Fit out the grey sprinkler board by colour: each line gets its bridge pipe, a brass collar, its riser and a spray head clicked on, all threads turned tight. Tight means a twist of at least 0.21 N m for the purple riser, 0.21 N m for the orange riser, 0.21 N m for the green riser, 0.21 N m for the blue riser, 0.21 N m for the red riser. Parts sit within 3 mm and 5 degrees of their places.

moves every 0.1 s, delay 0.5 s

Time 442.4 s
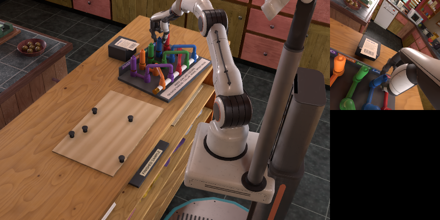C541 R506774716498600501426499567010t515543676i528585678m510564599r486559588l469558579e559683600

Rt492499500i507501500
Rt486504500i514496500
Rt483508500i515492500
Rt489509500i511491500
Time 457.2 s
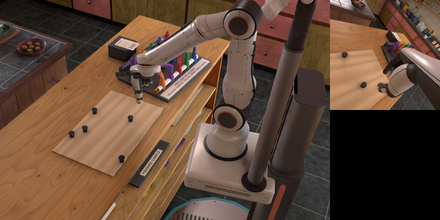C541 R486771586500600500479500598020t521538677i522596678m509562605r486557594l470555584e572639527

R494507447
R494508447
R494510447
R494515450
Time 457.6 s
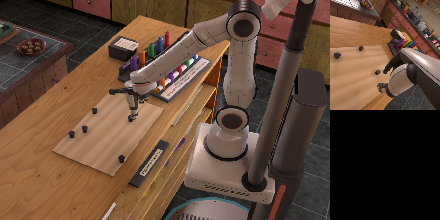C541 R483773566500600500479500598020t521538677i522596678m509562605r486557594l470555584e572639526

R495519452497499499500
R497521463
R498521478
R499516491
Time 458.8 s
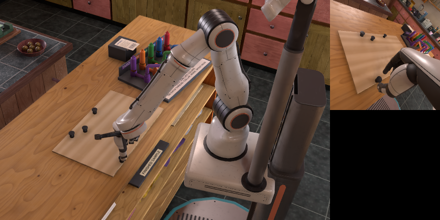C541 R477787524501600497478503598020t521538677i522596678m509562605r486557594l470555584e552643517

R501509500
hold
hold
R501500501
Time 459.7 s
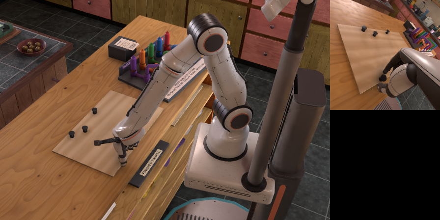C541 R477796524502600496479504598020t521538677i522596678m509562605r486557594l470555584e544646515

Rt500504500i500495500
Rt500504500i500495500
Rt499505500i500495500
Rt500503499i500497499
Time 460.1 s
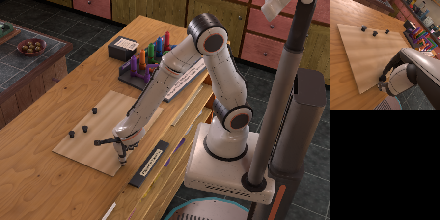C541 R477796524502600496479504598013t522543677i522593678m509562605r486557594l470555584e544646515

Rt501506498i501494498m500500497r500501497l501501498
Rt502511496i502489496m500499495r500500496l501501496
Rm500500495r500500496
R501498502t501511497i502489497m500500495r500500496l501501496
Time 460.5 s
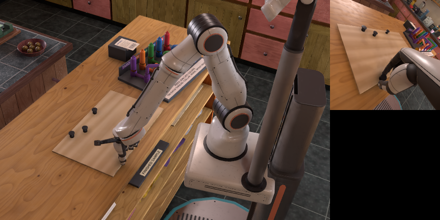C541 R477796524502600496479504598007t522547677i522588679m509562605r486557594l470555584e544646515

R501490508i501489497m500500496r500500496l501501497
R502482516m500500496r500501496l501501497
R505479531m500500496r500501496l500501497
R507480546m500500496r500501496l500501497
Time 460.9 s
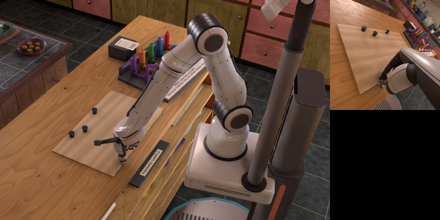C541 R477796524502600496479504598003t522550676i523585678m509562602r486557591l470556581e544646515

R507483553m500500496r500501496l500501497
R507485555m500500496r500501496l500501497
R507487555
R508488555m500501497r500502498l500501498
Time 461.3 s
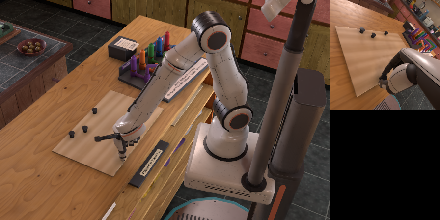C541 R477791529502600496479505598003t522549676i522584678m509562597r486557586l470557577e551643519

R508488555501500500500
R507487555
R507487555r499502499
R507488555
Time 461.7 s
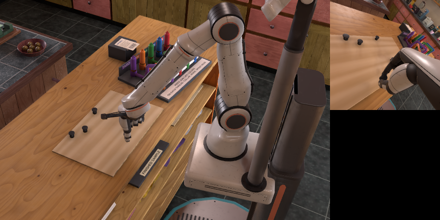C541 R481784551502600494479506598003t522549676i522585678m509563592r486558581l469559573e561641526

R507489555
R507488554
R507487555
R507488555
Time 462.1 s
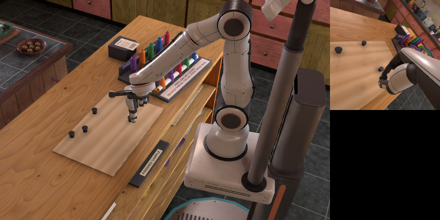C541 R485779575502600493478507597004t522549676i522585678m509564589r486560580l469560572e567640529

R507488556
R507488556501500500500
R507488554
R507488554
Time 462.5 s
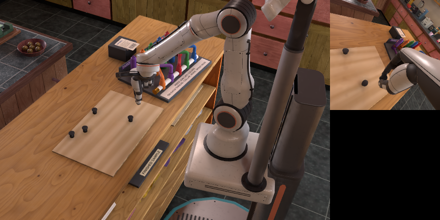C541 R488774598502600493478507597004t522549676i522585678m509564589r486561579l469560572e566640532

R507487554
R507487555
R507488555
R507488555
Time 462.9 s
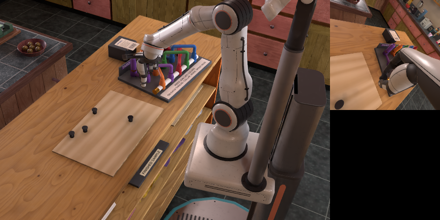C541 R492769622502600493478507597004t522549676i522585678m509564589r486561579l469560572e563642539

R507488554
R507488554
R506488554501500500500
R506488554
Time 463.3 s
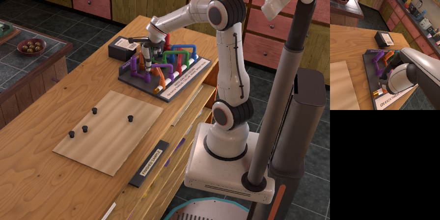C541 R495765643502600493478507597004t522549676i522585678m509564589r486561579l469560572e560644547

R507488554
R507489554501501501500
R507491553
R507495553501500500500
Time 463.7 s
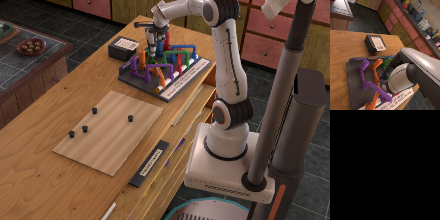C541 R499760666502600493478507597004t522549676i522585678m509564589r486561579l469560572e557648559

R506504550
R505514544
R503520528
R501519513
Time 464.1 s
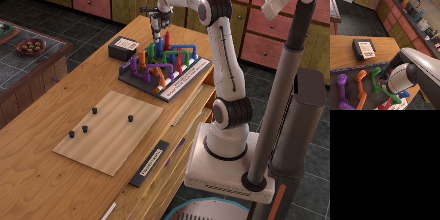C541 R503754693501600492478508597004t522549676i522585678m509564589r486561579l469560572e555660578

R500511503
hold
R500499498
hold
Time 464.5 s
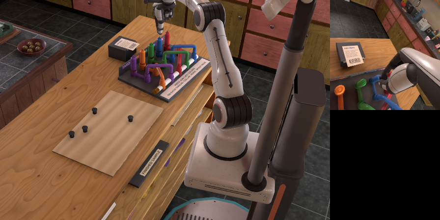C541 R507758714502600491478509597003t522550676i522585678m509564589r486561579l469560572e553675593

hold
R500502498504500500500
R500504497507500500500
R500504495507500500500
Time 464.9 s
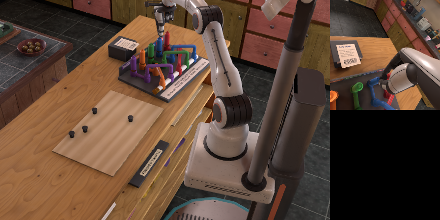C541 R507762716501600493478507597003t522550676i522585678m509564589r486561579l469560572e553676593

R499503496506500500500
R500504497504500500500
R501505498
R501503499
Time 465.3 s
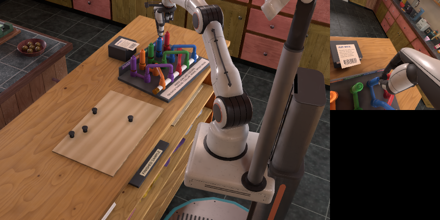C541 R507763716502600496478504597003t522550676i522585678m509564589r486561579l469560572e553673591

hold
hold
R501500499
R502500499501500501500
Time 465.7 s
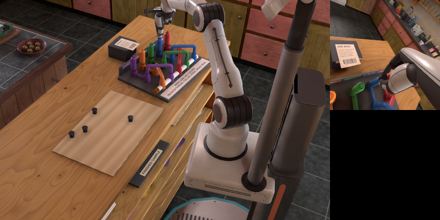C541 R506765715502600504478497598003t522550676i522585678m509564589r486561579l469560572e553671589

hold
R501500499501500500500
hold
hold
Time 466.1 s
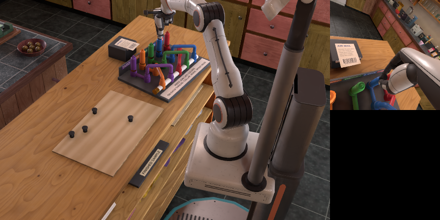C541 R506766715502600504478497598003t522550676i522585678m509564589r486561579l469560572e553671589

Rt500508498i501492498
Rt500503499i500497499
Rt500499500i500501500
Rt500499500i500501500
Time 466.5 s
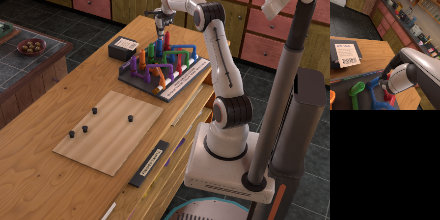C541 R507766715501600505478495597003t522550676i522585678m509564589r486561579l469560572e553671589

Rt500498500i500502500
Rt500498500i499502500
Rt500494500i499506500m500499502r500499502l500499502
Rt500493500i499506500m500500503
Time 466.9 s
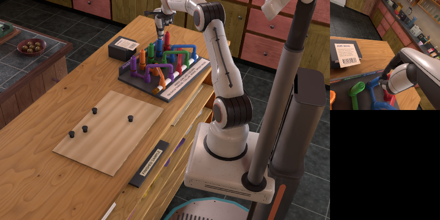C541 R507766715501600505478495597004t522549676i522585678m509564589r486561579l469560572e553671589

Rt500494500m500499510r500497508l501497507
Ri500502500m500499507r500498505l502496506
R501497499m500497507r500496506l501498507
R501491500499500501500m499498505r500497505l500500504
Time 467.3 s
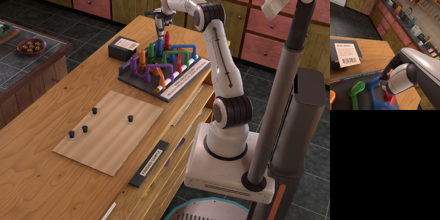C541 R507766715502600505478496597008t521546676i522588678m509564589r486561579l469560572e553671589

R500483501498500501500m499499505r500498504l500501504
R500479501498500501500r500500503
R501481500498499501500m500501502r500501502l501500502
R501488499m500501502r500501502l501499501
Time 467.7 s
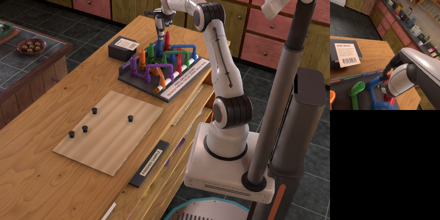C541 R507766715502600505478496597017t521540676i521594678m510562598r486558586l470556579e553671589

R501496499499500501500m500501502r500501502l501499501
R500499499m500501502
Rm500501502r500501501
Rm500501501
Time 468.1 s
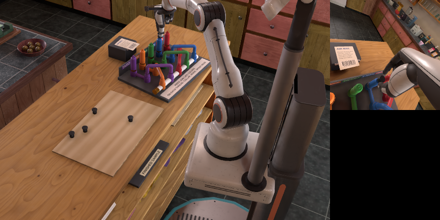C541 R507760716500600503478498598016t521540676i522594678m509560603r486556592l469556583e554670589

hold
R500498498
R501498497
hold
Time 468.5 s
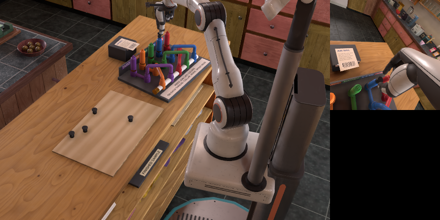C541 R507758716499600501478499597017t521540676i522594678m509561604r486556594l470555585e554670589

hold
hold
Rt500502500i500497500
Rt500504500i500495500
Ri500495500
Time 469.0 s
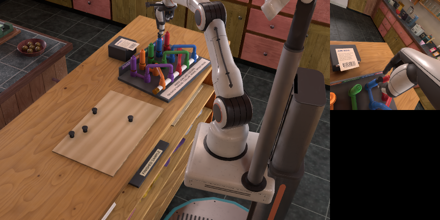C541 R507758715499600501478499597017t521540676i522594678m509561605r486557594l470555585e554670589

Rt500503500i500495500
Rt500503500i500495500
Rt500503500i500495500
Rt500503500i501494500
Rt500503500i501494500
Rt500503500i501494500
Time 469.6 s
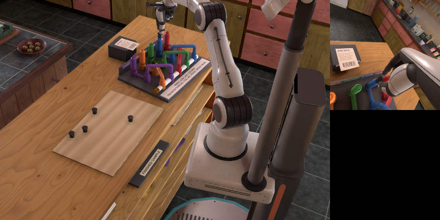C541 R507758715499600501478499597011t521543676i522590678m509561605r486557594l470555585e555670589

Rt500503500i501494500
Rt500503500i501494500
Rt499504501i500495500
Rt500504500
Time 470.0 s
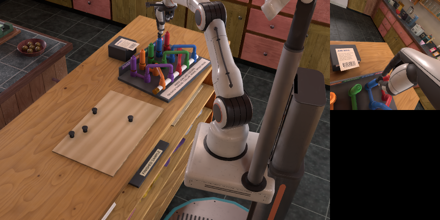C541 R507758715499600501478499597004t522547676i523583678m509561605r486557594l470555585e555670589

Rt500505500
Rt500506500
hold
Rt500501499i500498499
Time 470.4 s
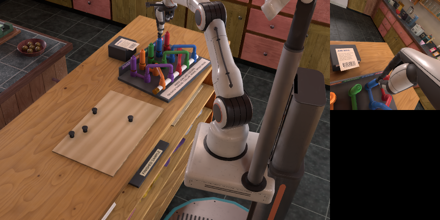C541 R507758715499600501478499597000t522550676i524576679m509561605r486557594l470555585e555670589

Rt500503499i500496499m500500499r500500499l500500499
Rt500504499i501495499m500500498r500500498l500500498
R500499499t500505499m500500496r500500496l500500497
R501503500t501504499m500500495r500500496l501501496
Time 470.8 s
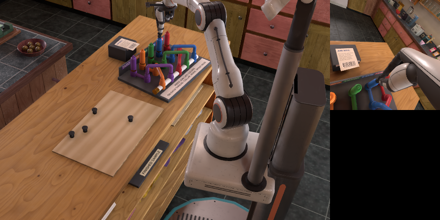C541 R507758715499600501478499597000t521556677i523574679m509561605r486557594l470555585e555670589

R501507501500499500500t500503499i500498499r500501497
R501507500m500500499r500501499l501500500
R501505499t500505498i501496498m500500501l500500501
R500508498t501509497i502492497m500501500r500501499l500500499
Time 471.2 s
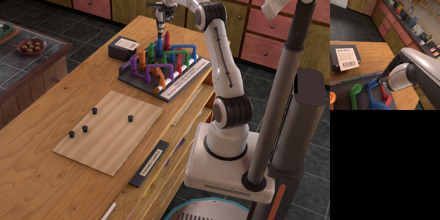C541 R507758715499600501478499597000t521556677i524573678m509562604r486557593l470555583e554670589

R500511498m500501498r499501497l500501498
R500514497i501493498m500500496l500501497
R500517497t500508498i499500500m500500499r500500499l501500500
R500516497r500500501l501499501
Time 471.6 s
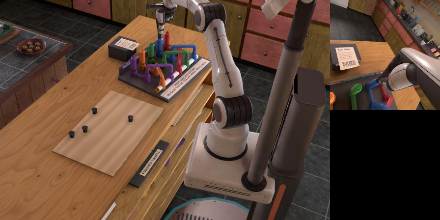C541 R507760716499600501477499597000t521554677i524571678m509562600r486557589l470556581e554671590

Rt501508498i500498499
Rt502513496i502489496m500500499r500500499l500500499
Rm500500496r500501496l500501497
hold
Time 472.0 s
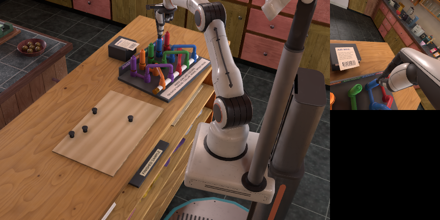C541 R507761716499600502477498597000t521553677i525570677m509562598r486558587l469557578e554671590

Rm500500496r500501496l501501497
R501510498m500500496r500501496l501501497
R501506498m500500496l500501497
R501501498m500501497r499501497
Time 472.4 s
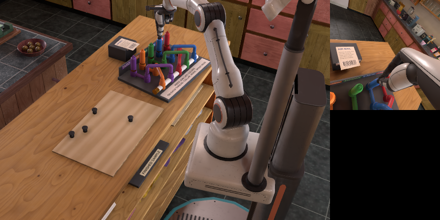C541 R506762716499600502477498597000t521554677i524570677m509562598r486558587l470557579e554672590

R501496498m500502498r499502498l500501498
R501493498
R501493498t501509498i500498499r500501500
Rm500499503r500499503l501499502
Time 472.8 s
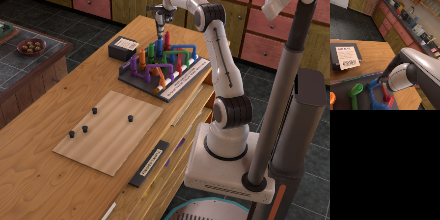C541 R506762716499600501477498597000t521554677i524570677m509563592r486559582l470558575e554672590

Rt501508498m500498505r500498504l501498504
Rt501507498i500501500m500498507r500498506l501498505
Rm500499507r500499506l501498505
Ri500501500m500500506r500499505l501499504
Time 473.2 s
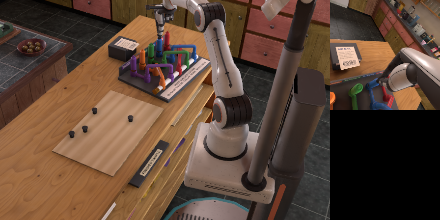C541 R507761716499600501477499597000t521554677i524569677m509564589r486561580l469559572e554671590

Ri500499500m500500504l501500503
Rt501504499i500502501r500499502
R501499498m500500502r500499502l500500502
R501503497t500505498i500499499r500500501
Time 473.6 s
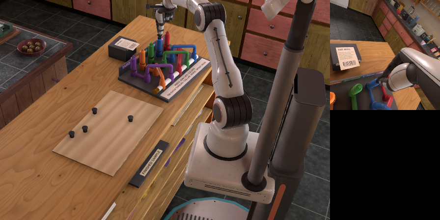C541 R507760716499600501477499597000t521554677i524570677m509562596r486559585l469557577e554671590

R501507497i500498499m500500499r500500499l501500500
R501508498t500504499m500500498r500501498l501500498
R501507498t501504499i500501500m500500499r500500499l501500499
R501507498t501507498i500498499
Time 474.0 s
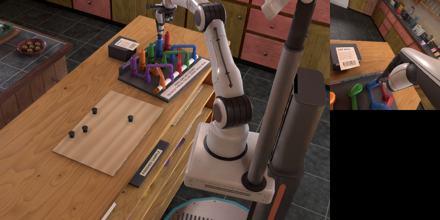C541 R507760716499600501477499597000t521555677i524573678m509562601r486558590l470556581e554671589

R500507499t501509498i500497499m500500499r500500499l500500499
R500505499m500500497r500501497l500501498
R501502498m500500496l500501497
R501497498t501508498i500499500m500500498l500500499
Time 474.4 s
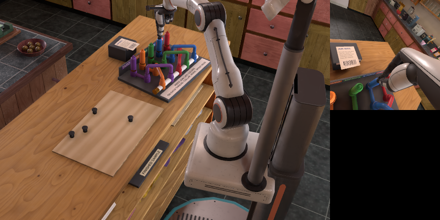C541 R507762715499600502477498597000t521554677i524570677m509562600r486558589l470556580e554671590

R501493499t501506499i500499500m500500501r500500501l501499501
Ri500499500m500500503r500500503l501499502
Rt501509497i501494498r500500502
Rt501507498i501495498m500500499r499500499l500501499
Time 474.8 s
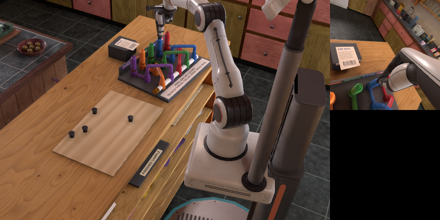C541 R507762716499600501477498597000t521554677i524570677m509562598r486558587l470557579e554671590

R500498499t501505498i500497499m500500499l500501499
Rt501504499i500500499m500500501r500500501l500500501
Rm500500503r500499503l501499503
Rt501506499i500499500m500500503
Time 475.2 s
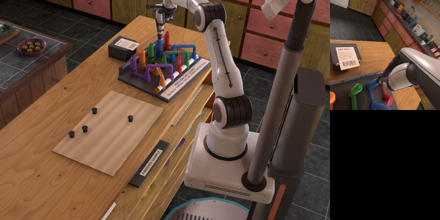C541 R507760716499600501477499597000t521556677i524573678m509562599r486558588l470556580e554671590

Rt501504499i500502501m500500502r500500502
Rt501503499i500503501m500500502r500500502l500500501
Rt501504498i501499499m500500502l500500501
Rt501504499i501497499m500499500r499500500
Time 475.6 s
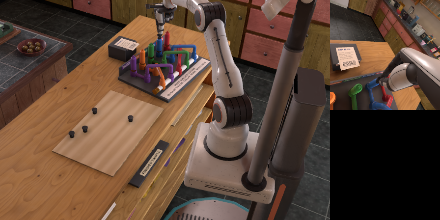C541 R507760716499600501477499597000t520554677i524571678m509562599r486558588l469557580e554671590

Rt500505499i500496499m500500497r500501497l501500498
R500497496t501503499i500497499r500500497
R496490490500499500500t500496500i499504500m500501500r500500499l501500499
R491485481t501486500i498520502m500500504r500500503l500500502
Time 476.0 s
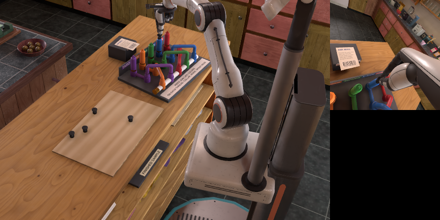C541 R507760716499600501477499597000t521556677i524574679m509562602r486557591l470556582e554671590

R484488467t500483500i498518500m500500505r500500503
R478494455499499499500i498520499r500500503l500500503
R474499450i499510499r500500502
R475501450i499506500
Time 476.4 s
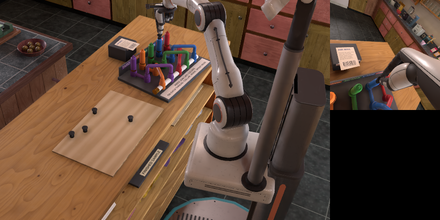C541 R506760715499600501477499597000t521555677i524572678m509562600r486558589l470556581e554669588

R475503450t501499500
R475503450498499500500
R474504450
R475503450
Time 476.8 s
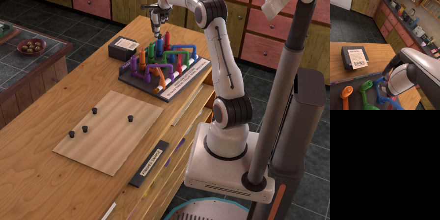C541 R499756702499600501475499597016t521539677i522590678m509562605r486557592l470556583e553662580

R475503450499499499500
R475504449
R475504450498499500500
R474504450
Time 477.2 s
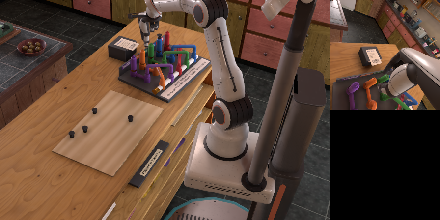C541 R486757679500600500475499597021t521537677i522595678m509562605r486558593l470556584e551653566

R475504451498499500500
R475504450
R475503450498499500500
R475503450
